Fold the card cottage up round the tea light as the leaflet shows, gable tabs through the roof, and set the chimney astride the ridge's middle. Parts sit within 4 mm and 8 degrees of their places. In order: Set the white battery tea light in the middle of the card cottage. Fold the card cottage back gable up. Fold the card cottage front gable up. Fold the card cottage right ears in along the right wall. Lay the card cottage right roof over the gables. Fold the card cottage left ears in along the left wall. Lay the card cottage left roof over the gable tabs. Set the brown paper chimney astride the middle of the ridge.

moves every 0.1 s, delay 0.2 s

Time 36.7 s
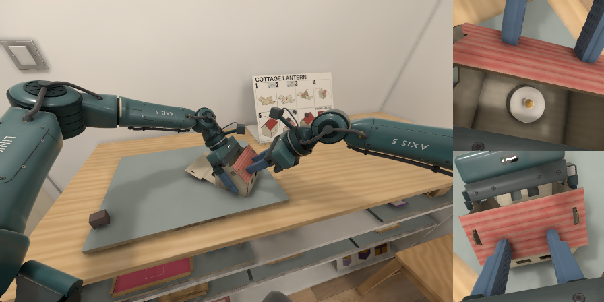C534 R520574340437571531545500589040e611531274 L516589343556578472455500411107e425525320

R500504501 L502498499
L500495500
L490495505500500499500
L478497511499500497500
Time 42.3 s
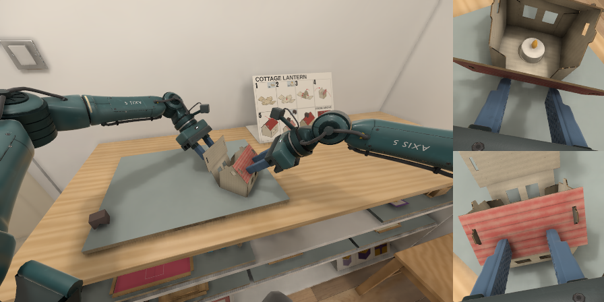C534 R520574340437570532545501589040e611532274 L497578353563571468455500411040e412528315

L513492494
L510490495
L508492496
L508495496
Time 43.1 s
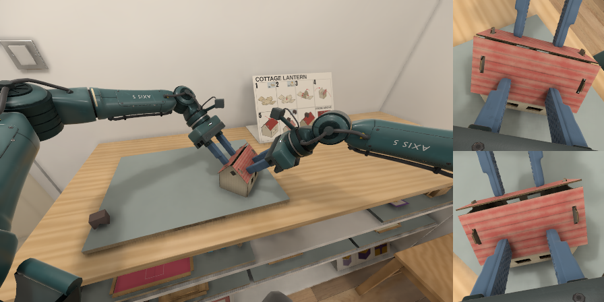C534 R520574340437571532545501589040e611532274 L506573348563571468455500411040e416525316

L504502498500501500500
L504502498
hold
hold
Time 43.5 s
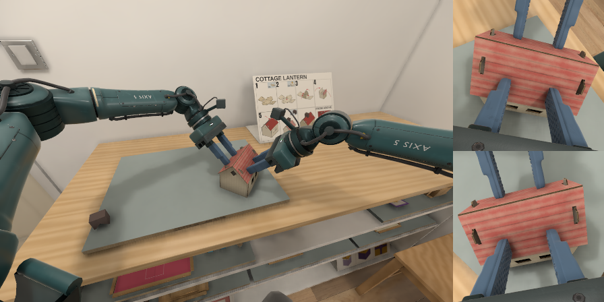C534 R520574340437571532546501589040e612532274 L507573348563571468455500411040e416525316

R507495496 L497495501
R516487492500500500510 L491489505500500499500
R525481488 L483488509500498500500e491494494
R529482484500500500521 L479491508500496500500e487495492
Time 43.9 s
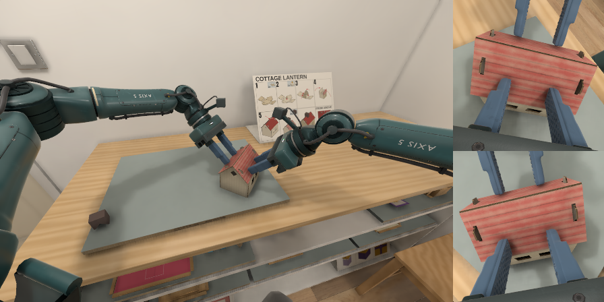C534 R522573339437571532546501589040e612531273 L506571348563571467454500411040e416524316

R533483483 L477496507500492500500e481498489
R534485482500500500517 L477499505500490500500e477500486
R535487482 L476500503500489500500e477499485
R535489482500499500513 L476500501500489500500e475502483
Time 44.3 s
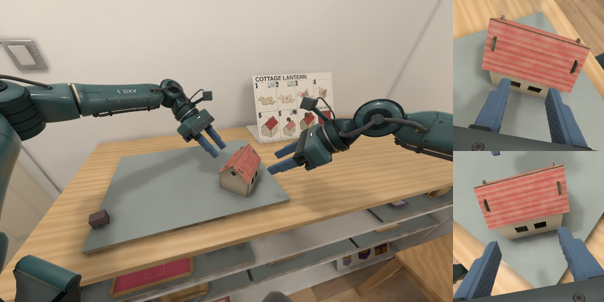C534 R535566333437571532546500589068e621530263 L497568351565571473462500408040e411523313

R533493483 L475501499500489500500e474503481
R528496486 L474501497500489500503
R517499492 L473501495500489500500
R506500497 L472502494500489500500
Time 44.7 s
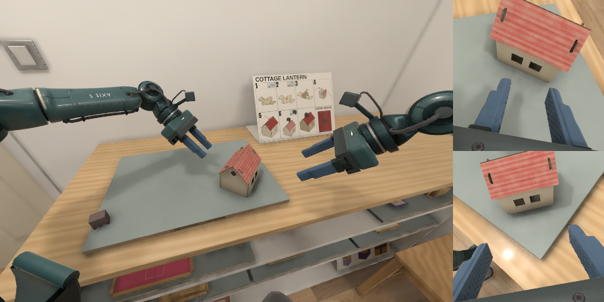C534 R549562325437570532546500589086e629531250 L487569351569571484477500403040e400524306

L472502492500489500500
L472502489500489500500
L472502486500490500500
L470503485500490500500
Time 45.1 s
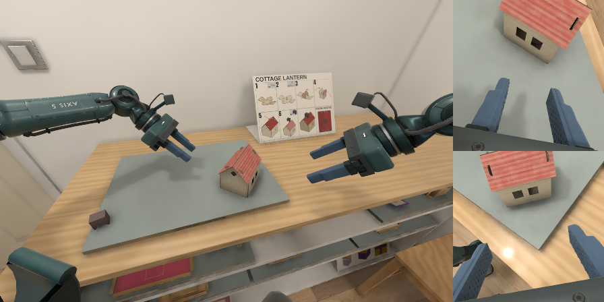C534 R552561324437570532545500589086e630532246 L475569348571570496494500400043e389527295

L469504483499489501500
L468504481499489501500
L468505478500489500500
L467506476500489500500
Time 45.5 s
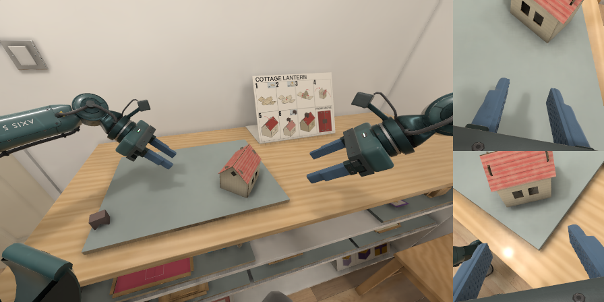C534 R552561324437571532545500589086e630532246 L463571341570571507510500400043e379536281

L466506474500489500500
L465506472499489500503
L464508470499490500500
L463509468500490501500
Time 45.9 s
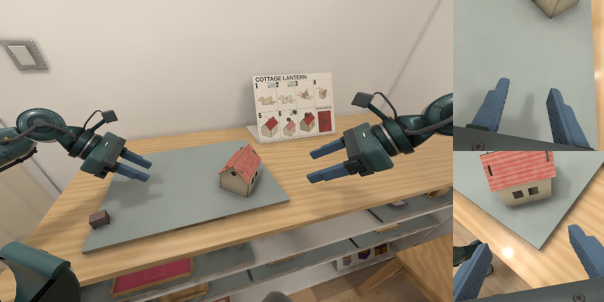C534 R552561324437571532545500589086e630532246 L448573331569570519526501403043e373551261

L463510465500489501500e513534444
L463510463499489500500e518532444
L466510465499491500500e520524449
L472508470499493500500e519516458
